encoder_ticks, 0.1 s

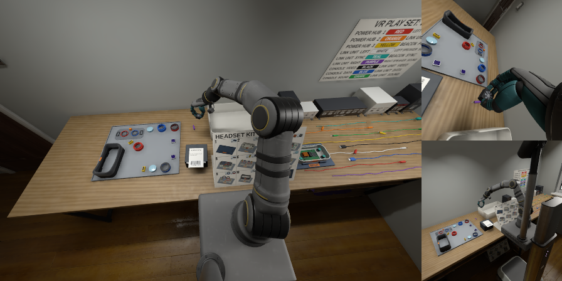R joints 10 34 25 86 25 41 -69, 553 168 998, 1 1 -100, 48 88 1, 21, tips 13 23 104, 17 56 105, 3 57 105. Torso joints 576. Base. Head -5 55. Camera 12 153 1537, 57 -5 -82, -9 -100 0
2161,2434,2329,3030,2328,2513,1266,21,13,23,104,17,56,105,3,57,105,576,0,0,2048,1990,2674

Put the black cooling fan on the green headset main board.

2276,2380,2320,3090,2367,2528,1215,6,14,39,99,18,46,102,3,51,103,576,0,0,2048,1990,2674
